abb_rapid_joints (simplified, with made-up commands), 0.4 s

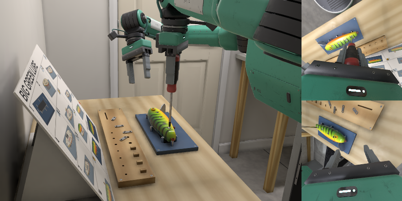R joints 75 64 -64 116 -73 81 -159, 514 -240 111, 0 49 -87, 50 -75 -43, 70. L joints 106 23 -86 108 106 -95 -130, 486 18 181, 0 0 -100, 59 81 0, 29. Torso joints 569. Base. Camera 747 725 387, -26 -90 -34, -96 27 3
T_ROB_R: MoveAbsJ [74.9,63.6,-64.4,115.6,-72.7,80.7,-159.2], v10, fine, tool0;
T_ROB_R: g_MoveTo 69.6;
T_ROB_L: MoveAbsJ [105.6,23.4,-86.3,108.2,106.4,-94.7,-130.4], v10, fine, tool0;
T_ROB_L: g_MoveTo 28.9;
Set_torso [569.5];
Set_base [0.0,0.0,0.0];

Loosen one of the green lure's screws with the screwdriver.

T_ROB_R: MoveAbsJ [74.8,63.6,-64.4,115.6,-72.7,80.6,-159.2], v10, fine, tool0;
T_ROB_L: MoveAbsJ [105.4,23.6,-87.3,108.5,106.1,-93.4,-123.5], v20, fine, tool0;
T_ROB_L: g_MoveTo 18.7;
